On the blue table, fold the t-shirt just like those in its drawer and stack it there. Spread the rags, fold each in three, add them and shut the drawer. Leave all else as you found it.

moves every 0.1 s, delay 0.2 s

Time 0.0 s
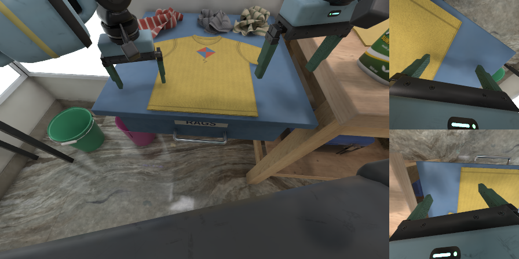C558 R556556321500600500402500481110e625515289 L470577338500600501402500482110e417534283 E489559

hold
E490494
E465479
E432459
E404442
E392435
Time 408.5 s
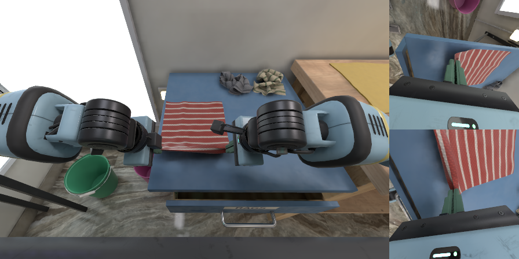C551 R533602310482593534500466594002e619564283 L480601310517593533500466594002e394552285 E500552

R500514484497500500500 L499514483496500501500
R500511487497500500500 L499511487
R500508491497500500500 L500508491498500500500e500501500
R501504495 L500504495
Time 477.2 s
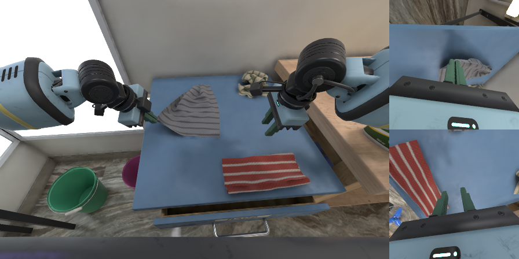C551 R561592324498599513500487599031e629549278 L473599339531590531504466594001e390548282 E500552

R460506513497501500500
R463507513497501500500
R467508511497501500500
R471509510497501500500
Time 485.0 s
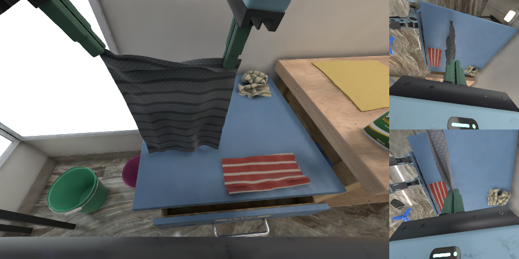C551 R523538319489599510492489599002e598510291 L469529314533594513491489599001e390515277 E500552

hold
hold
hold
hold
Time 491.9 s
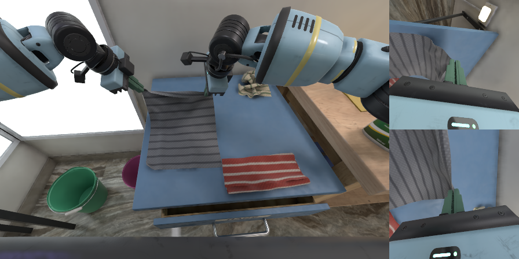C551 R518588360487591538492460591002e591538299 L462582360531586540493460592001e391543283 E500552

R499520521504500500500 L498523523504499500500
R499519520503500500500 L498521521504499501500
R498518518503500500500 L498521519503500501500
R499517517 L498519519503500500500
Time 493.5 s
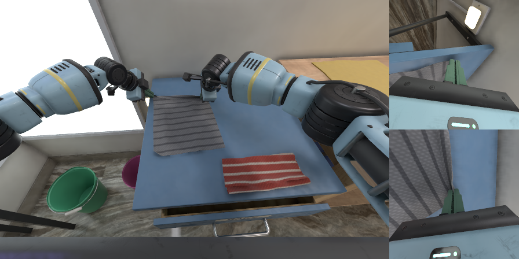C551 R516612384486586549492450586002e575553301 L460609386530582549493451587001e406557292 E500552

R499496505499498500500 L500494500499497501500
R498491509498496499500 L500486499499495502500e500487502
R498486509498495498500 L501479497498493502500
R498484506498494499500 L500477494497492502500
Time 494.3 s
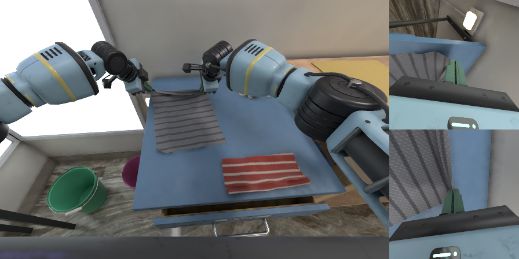C551 R515605387483589543484454587002e570550302 L461598382523585548484454588001e405550292 E500552

R504490483497500500500 L504486477497500500500
R504493483496500499500 L504489475496500499500e488491493
R503495482496500499500 L505492474496500499500
R503496481497500499500 L505495473496500499500
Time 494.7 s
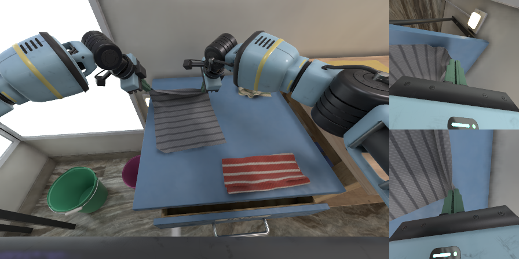C551 R517600380484590540484457589002e577546302 L462592373523586545484458589001e400547290 E500552

R504500481497500500500 L506500472496500499500
R504503481496500500500 L506503473496500499500
R503505482496500499500 L505507474496500500500
R503507482496500499500 L504510474496500499500
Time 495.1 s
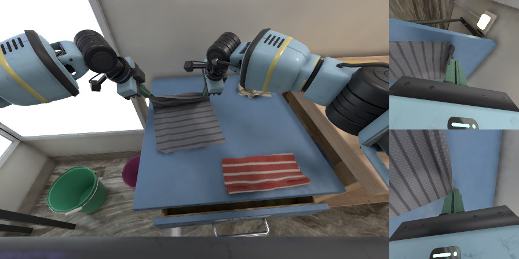C551 R519599371485592535484463591002e584545301 L465590360524588540483463591001e395545286 E500552

R503510483496500499500 L504513475496500499500e492502494
R503512484496500499500e506501499 L504516478496500499500
R503513487496500499500 L504519481497500500500
R502514489496500500500 L503522483496500500500
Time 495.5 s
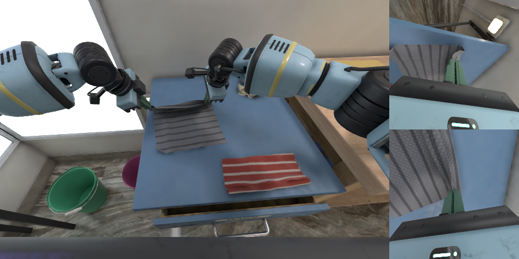C551 R520603364486594530483468593002e588545300 L467595349525590535483468593001e391546284 E500552

R502517490495500500500 L502525486496500499500
R501515493496500499500 L502524489496500499500
R501512495497500499500 L501520493496500499500
R500509497497499499500 L501514497
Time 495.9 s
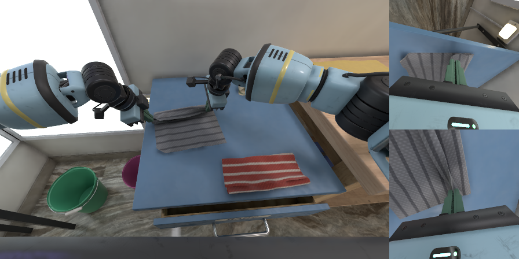C551 R521609360487596525483473595002e589547300 L468604344525592531482473595001e391549283 E500552

L501508498
L500503499499500500500
hold
hold
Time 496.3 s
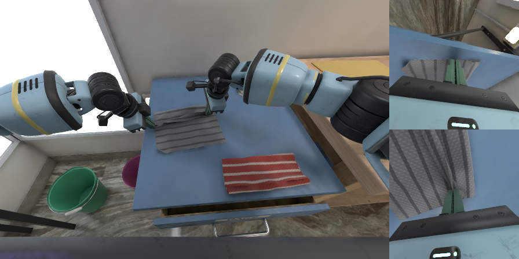C551 R521612359488597522482476595002e588549300 L468610342526592528482476595001e391552282 E500552

R501495502501500501500 L500492501501500500500
R501490503502499501500 L501484503502499500500
R500485506503499500500 L501477506503498501500
R499483509503498500500 L500476508503498501500
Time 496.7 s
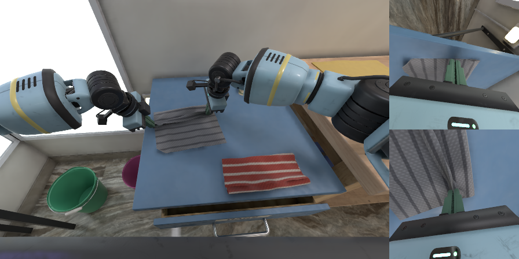C551 R521610360487596523482475595002e589548300 L468606343526592529482475595001e391551282 E500552

R498484511503498501500 L499477511503499501500
R498487512503499501500 L498481514502499501500e502489503
R497489515 L497484519502499500500e505489505
R497491518502500500500 L495485523503499500500
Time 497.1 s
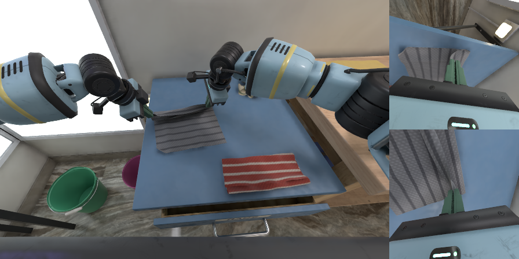C551 R520603364485595527480470593002e588546300 L468597347524591534480471594001e392547284 E500552

R496493520503500501500 L494488526503500501500
R495495521503500501500 L493492528502500501500
R495499520503500500500 L493496530503500500500
R495502520503500500500 L493501530503500500500
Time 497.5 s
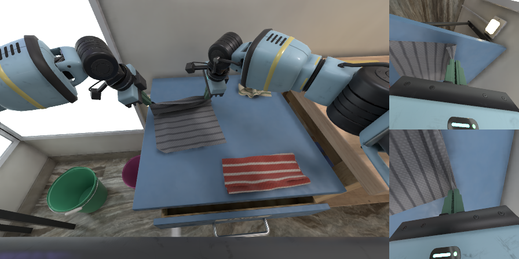C551 R519600371485594530480467592002e583545301 L466592356523590537480468593001e394545286 E500552

R496507520503500501500 L493507531503500501500
R496509520504500501500 L494510531504500501500
R497510518504500501500 L494512528504500501500
R497509514503500500500 L495509522503499501500
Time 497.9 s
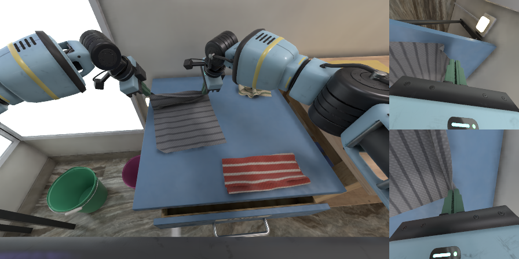C551 R517602380484593533480464591002e575546302 L463593370523589540481464591001e399546289 E500552

R499504505 L498504508502499500500e503499502
R500499497 L501498495
R503494489500500500500 L504492481499500500500
R504493483498500500500 L506490472498500500500
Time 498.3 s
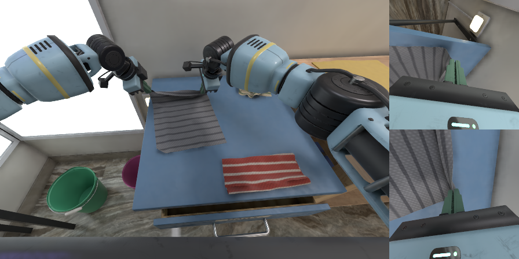C551 R516604384484592536480461590002e570548302 L461596376522587543480461590001e403548291 E500552

R505495481497500499500 L506493470497500499500
R504499481496500499500 L506499470496500499500
R503501482496500499500 L506504472496500499500
R504502482496500500500 L506506473496500499500
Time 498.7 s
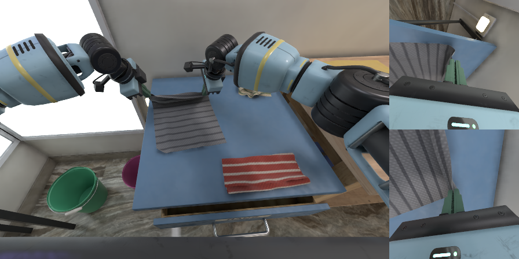C551 R517602377484593534480463591002e577547302 L464593365523589540480464591001e398546288 E500552

R504504482497500500500 L505508474497500499500e492500494
R504507483497500499500 L506512476497500500500
R503510484497500499500 L505516478497500500500
R503513486497500500500 L504520480497500499500
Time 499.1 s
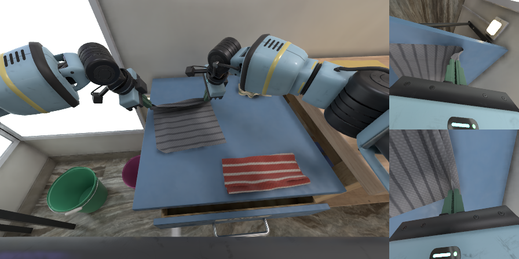C551 R519604369485595529480468593002e584547301 L467597352524590536480468593001e393547285 E500552

R503514487497500500500 L503522483497500499500
R502514489497500499500 L503523486497500499500
R502511492497500499500 L502519490497500500500
R501508495 L501514494498500500500
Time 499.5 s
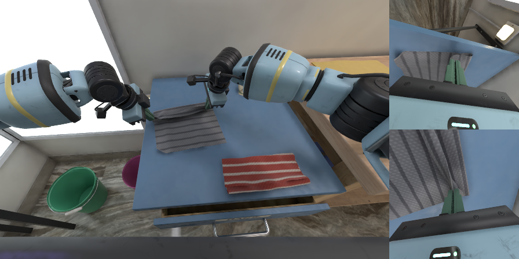C551 R520609363486596526480472594002e587548300 L468604345524591533479472594001e392550283 E500552

L501507497
hold
hold
hold
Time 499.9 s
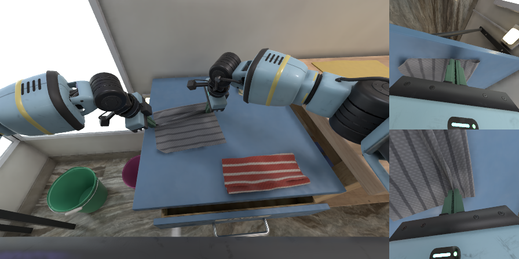C551 R521611362486596524480474594002e587550300 L469609343525592531479474594001e392553283 E500552

R500497501 L499493502
R500493503 L499486505501500500500
R499488506502500500500 L498480509502500500500e500488502
R498486508503500501500 L497479512502500501500
R497486511503500501500 L497481516502500501500
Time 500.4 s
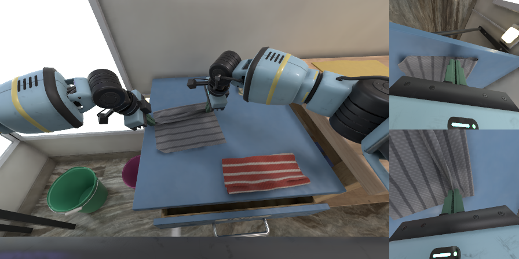C551 R521610362486596524480474594002e587549300 L468606344525592531479474594001e391552283 E500552

R497487514503500501500 L496485519503500501500
R496490516 L495488523503500500500
R496491518502500500500 L495490526503500500500
R496493519503500500500 L494493528503500501500
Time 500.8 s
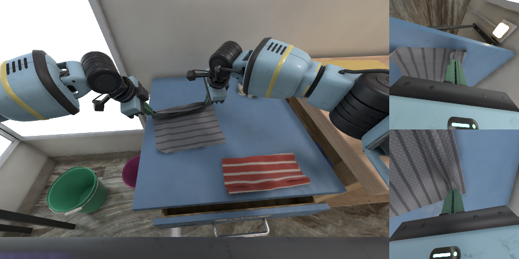C551 R520604368485595528480469593002e584546301 L467598352524591535480469593001e393547285 E500552

R496496520504500501500 L494497528503500501500
R495502522504500501500 L494503529503500500500
R495507523503500500500 L493510530503500500500e512503508
R495510523503500500500 L493514530504499501500
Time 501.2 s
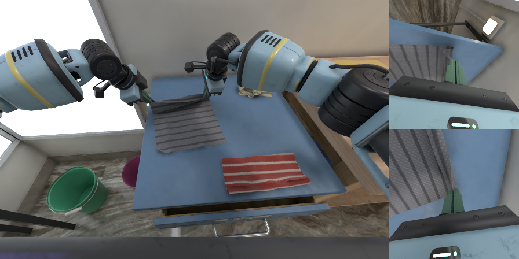C551 R518601376484593532480465592002e577546302 L464595364523589538480466592001e398547288 E500552

R495511521504500501500 L494513526504499501500
R497507513 L496509516503500501500
R499502504502500500500 L499503505
R502494493500500500500 L502496490500500500500
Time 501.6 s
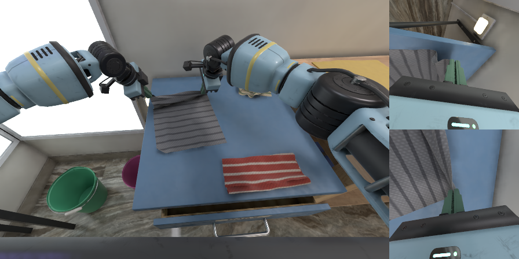C551 R516605385483592536481461590002e568549302 L462601375522588542480462590001e403550291 E500552

R504490483499500500500 L505491478
R505491477498500499500 L506490472498500499500
R506495475496500499500 L507495470496500499500
R505499476495500499500 L506500472495500499500
